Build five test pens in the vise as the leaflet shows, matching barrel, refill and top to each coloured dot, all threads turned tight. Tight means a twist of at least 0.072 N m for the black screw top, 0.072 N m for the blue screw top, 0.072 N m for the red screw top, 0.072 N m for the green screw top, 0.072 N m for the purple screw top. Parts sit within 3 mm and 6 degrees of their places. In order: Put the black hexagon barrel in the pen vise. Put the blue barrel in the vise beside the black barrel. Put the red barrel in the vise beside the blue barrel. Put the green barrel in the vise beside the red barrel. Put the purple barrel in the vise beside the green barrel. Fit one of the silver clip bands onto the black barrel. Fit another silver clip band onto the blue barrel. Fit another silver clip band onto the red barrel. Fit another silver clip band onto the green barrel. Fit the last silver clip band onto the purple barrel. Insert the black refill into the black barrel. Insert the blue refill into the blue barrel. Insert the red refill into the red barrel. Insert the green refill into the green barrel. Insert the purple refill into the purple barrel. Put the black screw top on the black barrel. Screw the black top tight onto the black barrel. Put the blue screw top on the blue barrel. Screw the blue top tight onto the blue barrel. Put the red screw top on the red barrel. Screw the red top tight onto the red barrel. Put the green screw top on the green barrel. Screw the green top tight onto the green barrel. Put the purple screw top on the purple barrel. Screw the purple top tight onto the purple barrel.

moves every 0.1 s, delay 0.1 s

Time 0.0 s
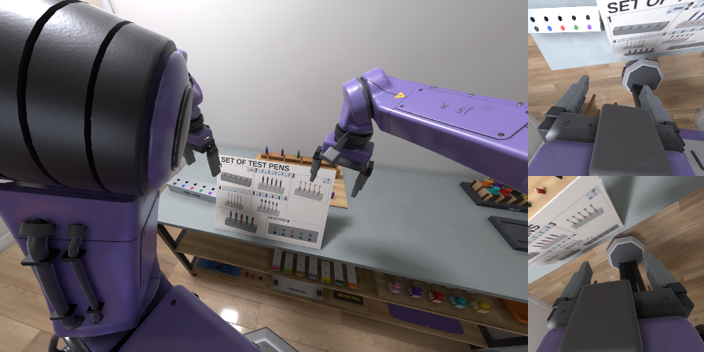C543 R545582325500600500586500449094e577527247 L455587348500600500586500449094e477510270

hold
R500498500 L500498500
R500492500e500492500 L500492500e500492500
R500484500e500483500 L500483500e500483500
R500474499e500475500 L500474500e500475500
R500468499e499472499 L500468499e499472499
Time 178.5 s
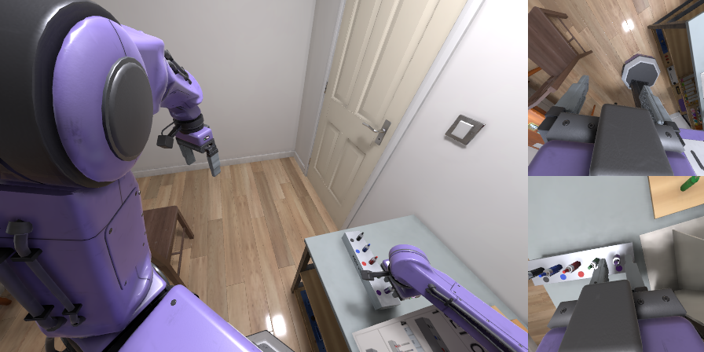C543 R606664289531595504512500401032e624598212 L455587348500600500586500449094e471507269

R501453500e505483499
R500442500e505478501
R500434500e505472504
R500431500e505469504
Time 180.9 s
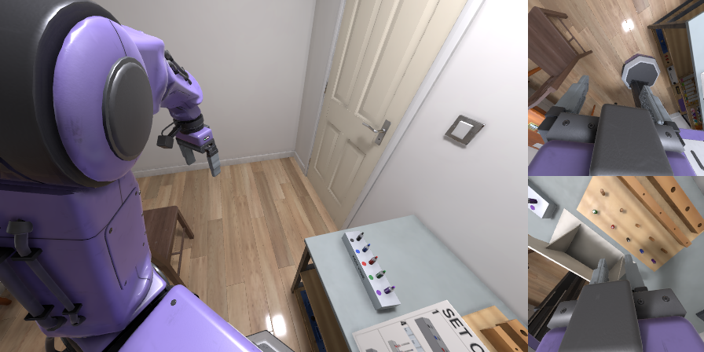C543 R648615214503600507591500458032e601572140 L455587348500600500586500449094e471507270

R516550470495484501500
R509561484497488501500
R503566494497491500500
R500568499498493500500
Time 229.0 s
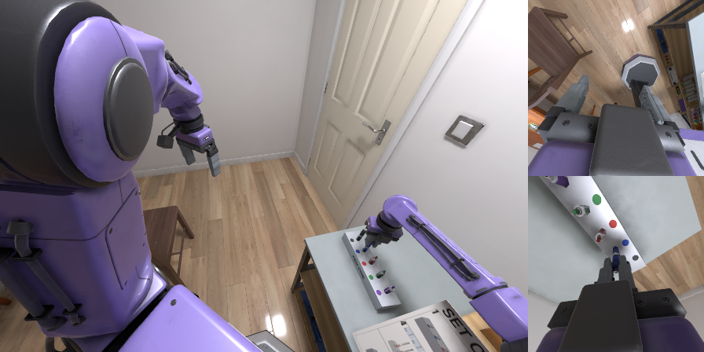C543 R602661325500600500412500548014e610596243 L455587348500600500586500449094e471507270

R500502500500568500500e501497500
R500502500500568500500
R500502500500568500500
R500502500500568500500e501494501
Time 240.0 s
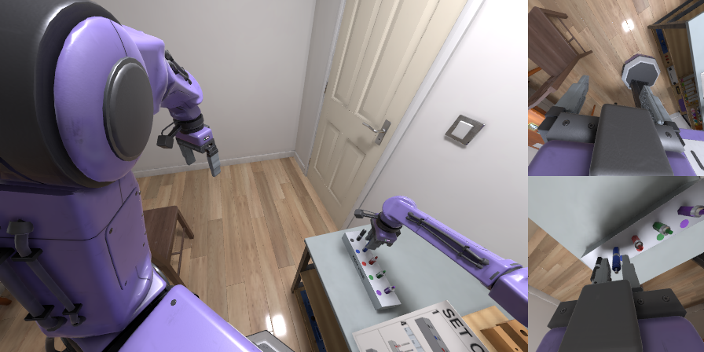C543 R602662325500600500490500401024e611583245 L455587348500600500586500449094e471507269

R500500499500433500500e501511498
R500499500500433500500
R500500500500433500500e500511498
R501500500500433500500
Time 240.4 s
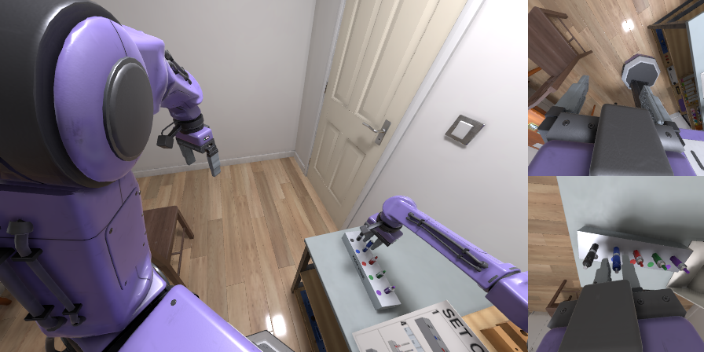C543 R602662325500600500562500422024e611586244 L455587348500600500586500449094e471507270

R501501499500433500500e501511496
R500500499500432500500
R500500500500432500500e500509498
R500500500500433500500
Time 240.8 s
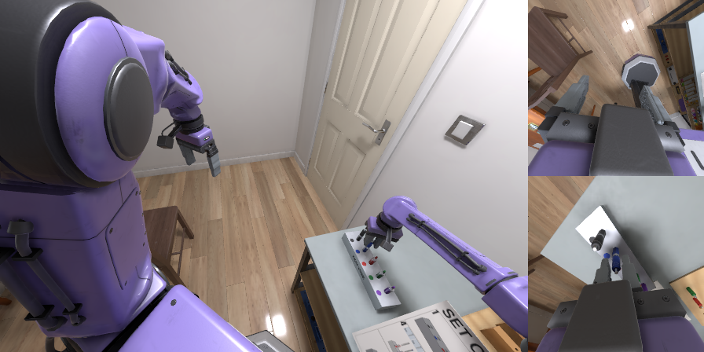C543 R602662325500600500599500488024e611589243 L455587348500600500586500449094e471507269

R500500500500433500500e499509499
R499500500500433500500
R500500500500433500500e499509498
R500500500500433500500
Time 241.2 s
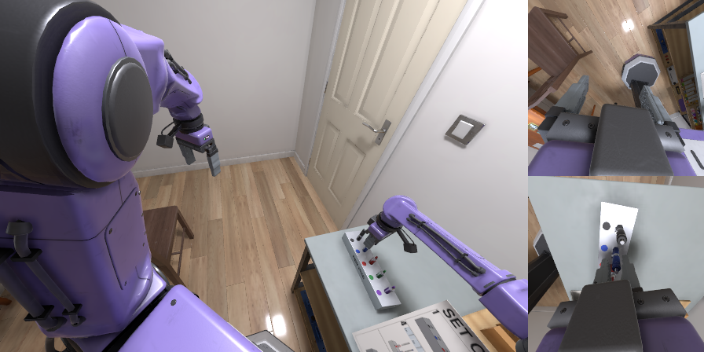C543 R602662325500600500579500561024e611591243 L455587348500600500586500449094e471507269

R500500500500433500500e499508498
R500500500500432500500
R500500500501432500500e500507498
R500500500500433500500
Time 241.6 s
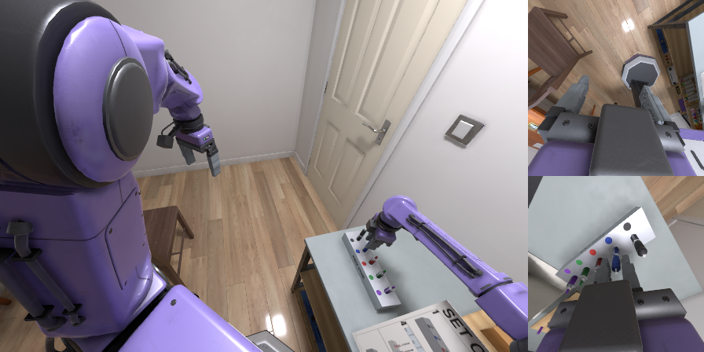C543 R602662325500600500513500599024e611593243 L455587348500600500586500449094e471507269

R500500500500433500500e499507497
R500499500500433500500
R500500500500432500500e498509499
R500500500500433500500
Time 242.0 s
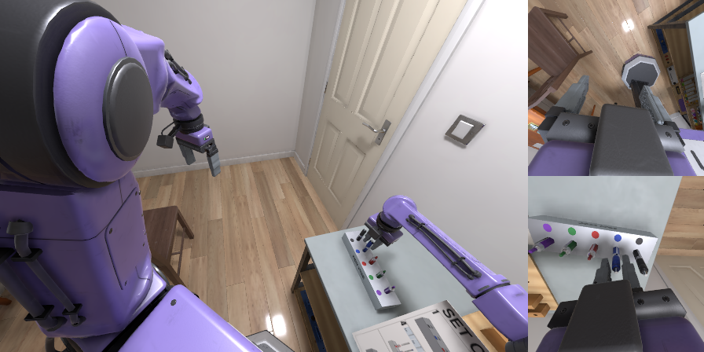C543 R602662325500600500440500580024e610595242 L455587348500600500586500449094e471507269

R500500500500433500500e498508499
R500500500500436500500
R500500499500454500500
R500500500500475500500
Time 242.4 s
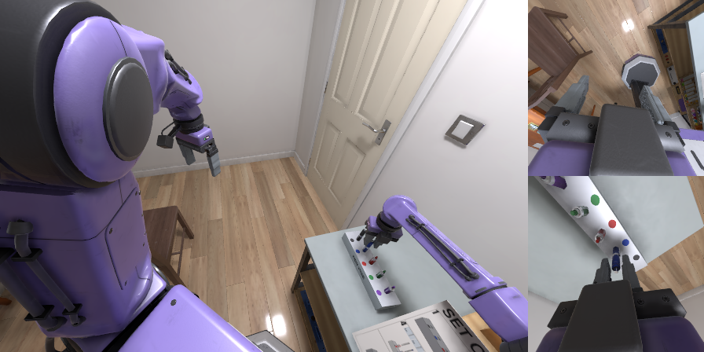C543 R602662325500600500401500516024e610597242 L455587348500600500586500449094e471507269

hold
R500500500
hold
hold
R500500500500500500494
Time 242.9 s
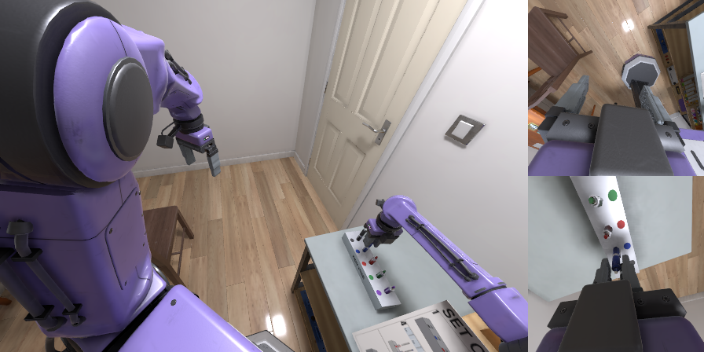C543 R602662325500600500400500503024e610597242 L455587348500600500586500449094e471507269

hold
R500500500500500500494
hold
R500500500500500500495
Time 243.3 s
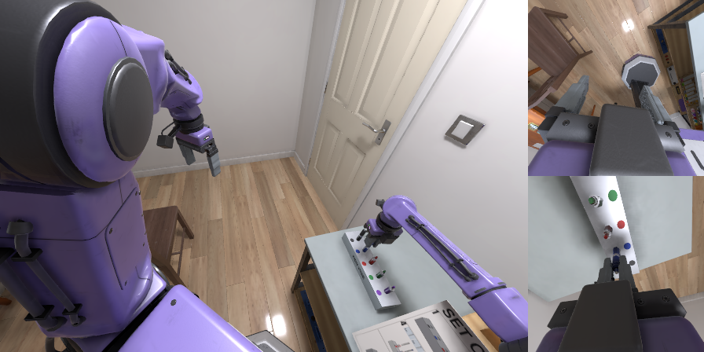C543 R602662325500600500400500503014e610597242 L455587348500600500586500449094e471507269

hold
R500500500500512500500e500501498
R500500500500533500500
R500500500500553500500e501498499
R500500500500563500500
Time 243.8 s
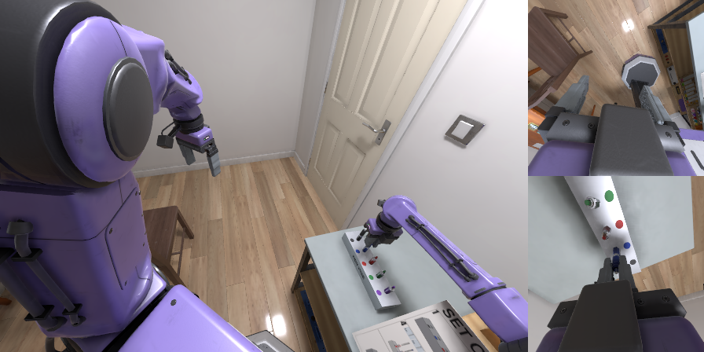C543 R602662325500600500403500523014e610597242 L455587348500600500586500449094e471507269

R500500500500566500500e501496500
R500500500500567500500
R500500500500568500500e501495500
R500500500500568500500
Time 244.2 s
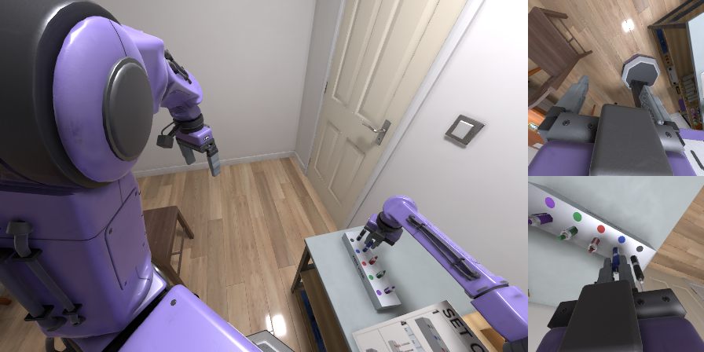C543 R602662325500600500445500584014e610595243 L455587348500600500586500449094e471507270

R500500500500567500500e501496501
R500500500500567499500
R500500500500567499500e501495501
R500500500500567500500
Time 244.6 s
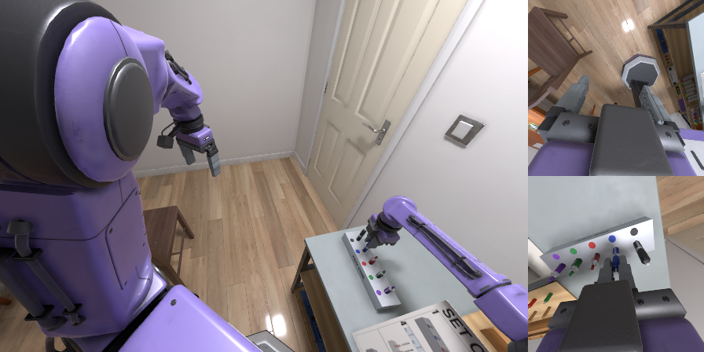C543 R602662325500600500520500598014e611593243 L455587348500600500586500449094e471507270

R500500500500567500500e501494500
R500500500500567500500
R500500500500568500500e500495502
R500500500500568500500
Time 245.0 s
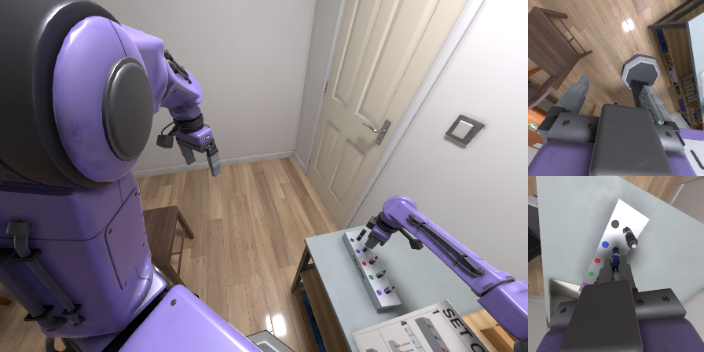C543 R602662325500600500583500556014e611590243 L455587348500600500586500449094e471507269

R500500500500568500500
R500500500500567500500e500493503
R500500500500567500500
R500500500500567500500e500495501
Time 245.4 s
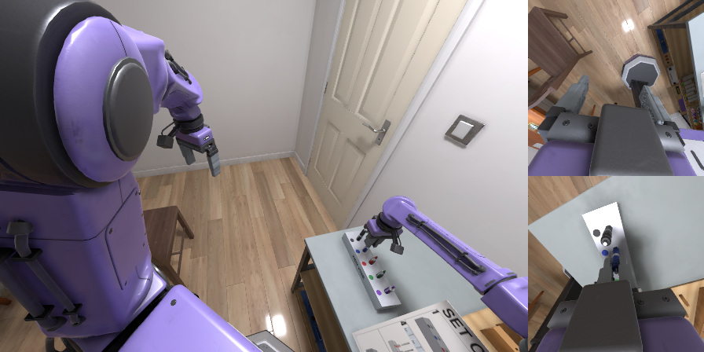C543 R602662325500600500598500481014e611588244 L455587348500600500586500449094e471507269

R500500500500567500500
R500500500500568500500e500493501
R500500500500568500500
R500500500500568500500e500492501
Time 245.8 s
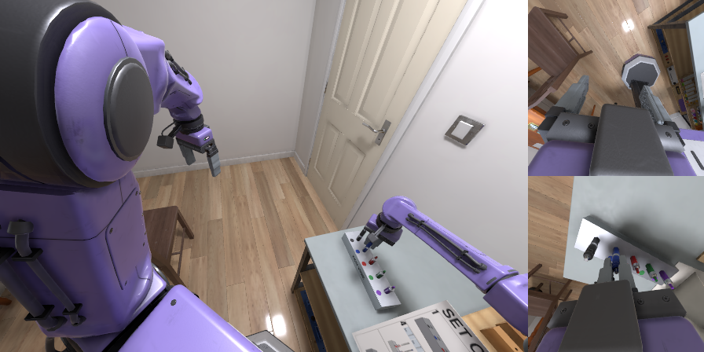C543 R602663325500600500556500417014e611585245 L455587348500600500586500449094e471507270

R500500500500567500500
R500500500500567500500e499492503
R500500500500555500500
R500500500500535500500
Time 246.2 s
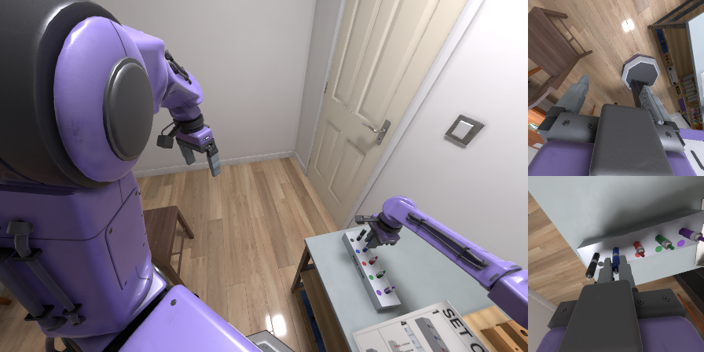C543 R602662325500600500482500402014e611582245 L455587348500600500586500449094e471507269

hold
hold
hold
hold
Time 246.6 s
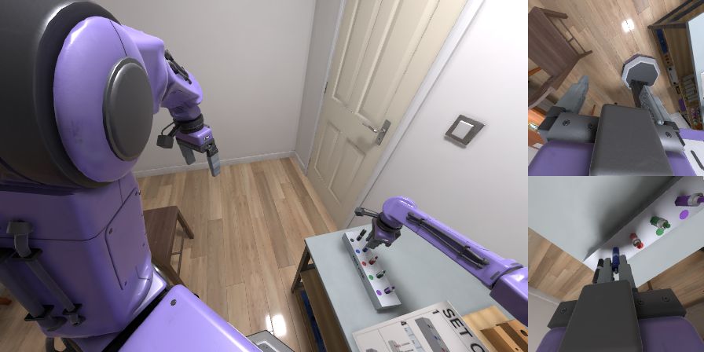C543 R602662325500600500462500408014e611581245 L455587348500600500586500449094e471507269

R500500500500500500510
hold
hold
hold
R500499500500488500500
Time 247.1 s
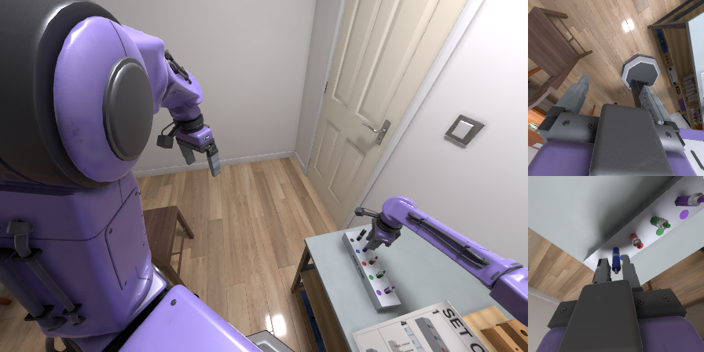C543 R602662325500600500462500408024e611581245 L455587348500600500586500449094e471507269

R500499500500467500500e501506498
R500500500500448500500
R500500500500437500500e501511497
R501500500500434500500
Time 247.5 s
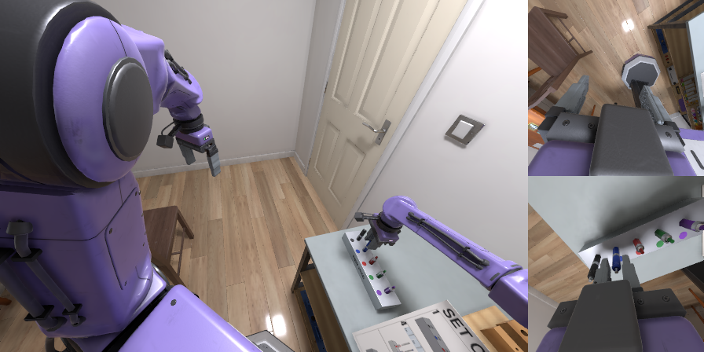C543 R602662325500600500508500400024e611583245 L455587348500600500586500449094e471507269

R500500500500433500500e501510496
R500500500500432500500
R500501500500432500500e500510498
R501500500500432500500
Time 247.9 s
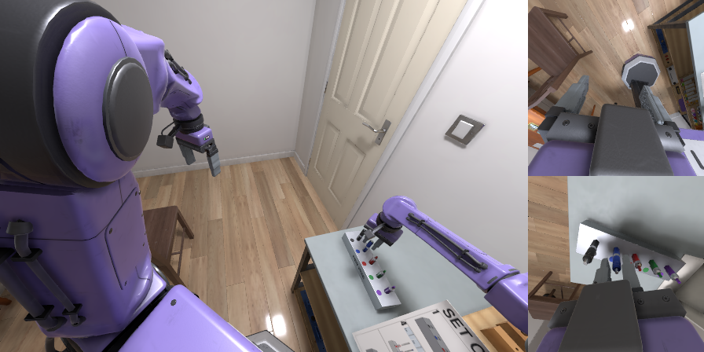C543 R602662325500600500576500435024e611586244 L455587348500600500586500449094e471507269

R500500499500433500500e500510498
R500500499500433500500
R499500500500433500500e499510498
R500500500500433500500
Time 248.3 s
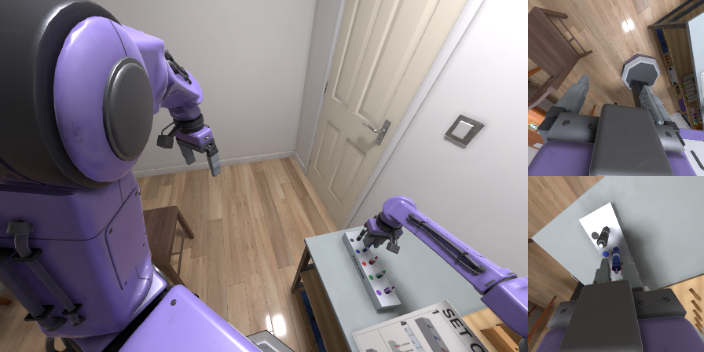C543 R602662325500600500600500507024e611589244 L455587348500600500586500449094e471507269

R500500500500433500500e499509499
R500500500500433500500
R500500500501433500500e500508499
R500500500501433500500
